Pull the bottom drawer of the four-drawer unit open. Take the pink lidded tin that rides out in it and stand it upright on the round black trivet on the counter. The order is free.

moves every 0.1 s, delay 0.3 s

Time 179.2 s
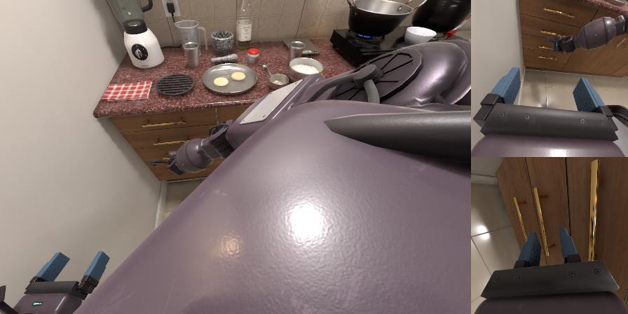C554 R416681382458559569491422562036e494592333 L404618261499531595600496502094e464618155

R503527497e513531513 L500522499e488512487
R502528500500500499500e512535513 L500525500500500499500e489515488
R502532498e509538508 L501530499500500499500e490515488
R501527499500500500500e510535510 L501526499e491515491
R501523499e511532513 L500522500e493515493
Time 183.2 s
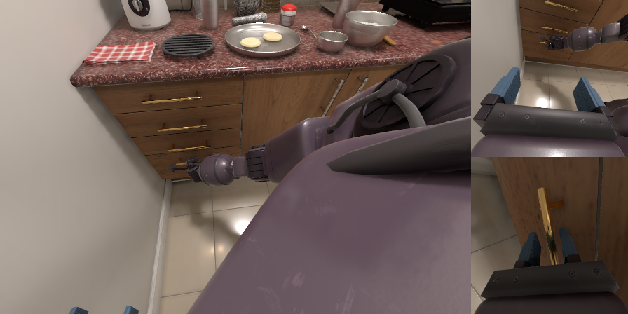C554 R437685376459560569493422563036e519603319 L435609237499531595600496502094e481597119

hold
hold
hold
R502503491
R503503483
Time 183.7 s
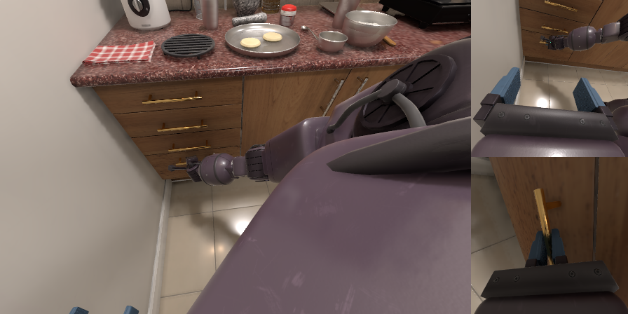C554 R437684376459559570493422562012e519603319 L435609237499531595600496502094e481597119

R504503470
R506503458
R507503448
R507502446498499499500
R507502445e520511482
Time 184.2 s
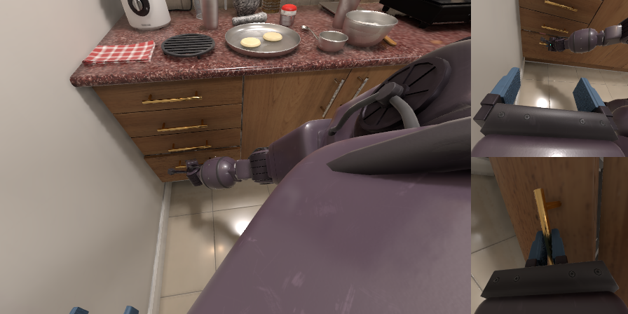C554 R438684369460559570493422562012e522605317 L435609237499531595600496502094e481597119

R507502444498499500500e517510482
R507502444497499499500
R507502443
R507502443497500499500
R507502442
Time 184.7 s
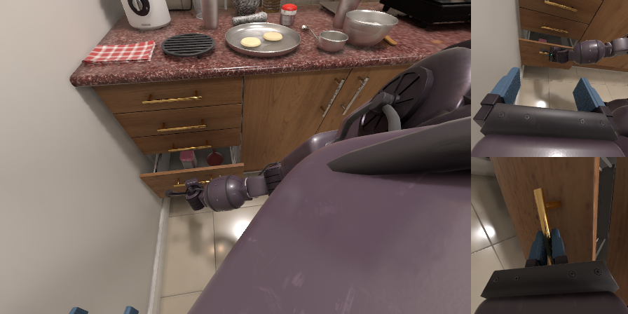C554 R442684342460560569493423563012e534611308 L435609237499531595600496502094e481597119

R506501442497500499500e504504486
R506501442e498500499
R506501443497499500500e492498504
R505501443497499500500e487498503
R505501443497499500500e483498501
